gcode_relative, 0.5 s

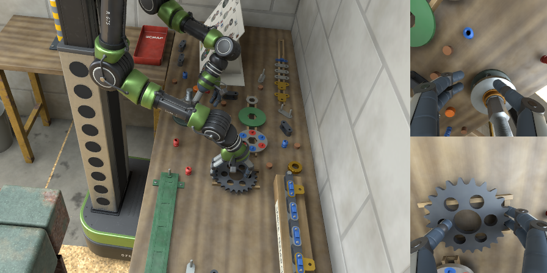R 409 -263 841, -1 0 -100, -100 -7 1, 90, tips 0 -53 145, 12 53 147, -12 54 147. L 292 2 898, 0 1 -100, -71 -71 -1, 52, tips 0 35 146, 12 -34 147, -12 -34 146. Base. Camera 341 -1113 1894, -2 69 -72, 99 12 8

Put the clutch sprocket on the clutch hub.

T1 G91 G1 X-24.8 Y34.8 Z58.6 A-0.2 B-0.2 C12.5 S74.8
T1 M100 (thumb) 0.0 -3.0 0.8
T1 M100 (index) 0.0 2.0 0.0
T1 M100 (middle) 0.0 2.0 0.0
T2 G91 G1 X85.8 Y7.9 Z-19.1 A1.3 B-9.7 C-40.6 S51.5
